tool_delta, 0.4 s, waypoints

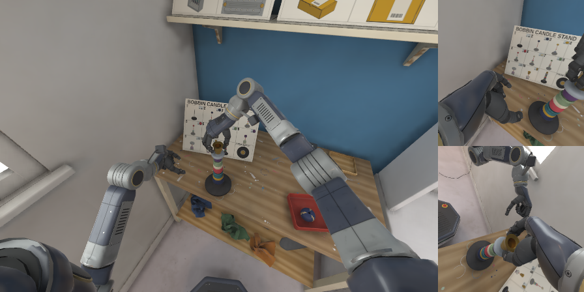R -4 443 442, 0 100 0, -96 0 -27, 35, tips 15 22 124, 23 72 125, 6 72 125, -10 40 66, -21 39 59. L -158 510 413, 59 77 25, 39 0 -92, 43, tips 16 -7 125, 15 -87 126, 6 -44 74, -10 -40 66, -21 -38 59. Base. Camera 706, 0 70 71, 100 0 0

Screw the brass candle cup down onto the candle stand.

R500501499500499487482t500509498i500495499m500496499r500501498l500500498 L500500500500500500501t500500500i500499500m500500500r500500500l500500500 B500500500
